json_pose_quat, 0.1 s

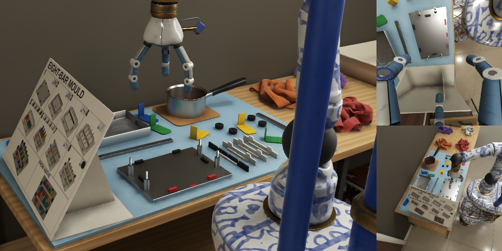R 368 169 294, 0 0 -100, -79 62 0, 120, tips 0 -70 147, 58 34 147, -58 34 147. Base. Camera -595 789 701, 74 -53 -41, -57 -82 4
{"arm": {"position": [0.368, 0.169, 0.294], "rotation": [0.002, -0.436, 0.900, 0.000], "gripper": 0.120, "thumb": [0.000, -0.070, 0.147], "index": [0.058, 0.034, 0.147], "middle": [-0.058, 0.034, 0.147]}, "base": [0.000, 0.000, 0.000]}

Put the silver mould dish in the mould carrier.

{"arm": {"position": [0.373, 0.135, 0.248], "rotation": [0.000, -0.586, 0.810, -0.004], "gripper": 0.100, "thumb": [0.000, -0.065, 0.147], "index": [0.052, 0.030, 0.147], "middle": [-0.052, 0.030, 0.148]}}
